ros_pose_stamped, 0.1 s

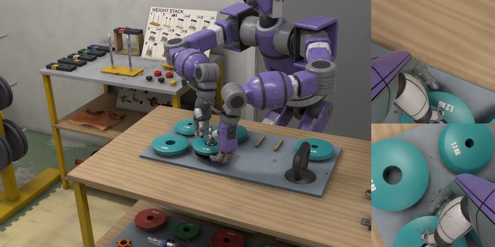R 561 77 64, 50 54 -68, -34 -60 -72, 30, tips 15 24 124, 21 69 125, 4 69 125, -12 69 121. L 605 176 65, -9 -73 -68, -23 -64 73, 30, tips 15 -24 125, 21 -69 125, 3 -70 125, -12 -70 122. Base. Camera 1576 1154 831, -60 -68 -43, -74 68 -4
right_pose: {position: {x: 0.5613, y: 0.0766, z: 0.0635}, orientation: {x: -0.877, y: 0.267, z: -0.175, w: 0.360}}
right_gripper: {position: 0.0296}
right_thumb: {thumb_x: 0.0150, thumb_y: 0.0243, thumb_z: 0.1245}
right_index: {index_x: 0.0211, index_y: 0.0691, index_z: 0.1253}
right_middle: {middle_x: 0.0042, middle_y: 0.0688, middle_z: 0.1252}
right_ring: {ring_x: -0.0124, ring_y: 0.0694, ring_z: 0.1214}
left_pose: {position: {x: 0.6047, y: 0.1761, z: 0.0650}, orientation: {x: 0.907, y: -0.127, z: 0.004, w: 0.402}}
left_gripper: {position: 0.0301}
left_thumb: {thumb_x: 0.0146, thumb_y: -0.0242, thumb_z: 0.1245}
left_index: {index_x: 0.0210, index_y: -0.0687, index_z: 0.1249}
left_middle: {middle_x: 0.0031, middle_y: -0.0698, middle_z: 0.1249}
left_ring: {ring_x: -0.0124, ring_y: -0.0699, ring_z: 0.1217}
base: {forward: 0.0000, left: 0.0000, turn_left: 0.000}

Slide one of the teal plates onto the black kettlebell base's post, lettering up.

right_pose: {position: {x: 0.5626, y: 0.0830, z: 0.0588}, orientation: {x: -0.872, y: 0.270, z: -0.176, w: 0.369}}
right_gripper: {position: 0.0254}
right_thumb: {thumb_x: 0.0152, thumb_y: 0.0245, thumb_z: 0.1243}
right_index: {index_x: 0.0210, index_y: 0.0691, index_z: 0.1253}
right_middle: {middle_x: 0.0042, middle_y: 0.0601, middle_z: 0.1226}
right_ring: {ring_x: -0.0116, ring_y: 0.0604, ring_z: 0.1194}
left_pose: {position: {x: 0.6027, y: 0.1676, z: 0.0582}, orientation: {x: 0.904, y: -0.125, z: 0.004, w: 0.409}}
left_gripper: {position: 0.0149}
left_thumb: {thumb_x: 0.0147, thumb_y: -0.0241, thumb_z: 0.1245}
left_index: {index_x: 0.0210, index_y: -0.0682, index_z: 0.1256}
left_middle: {middle_x: 0.0033, middle_y: -0.0594, middle_z: 0.1214}
left_ring: {ring_x: -0.0114, ring_y: -0.0615, ring_z: 0.1203}
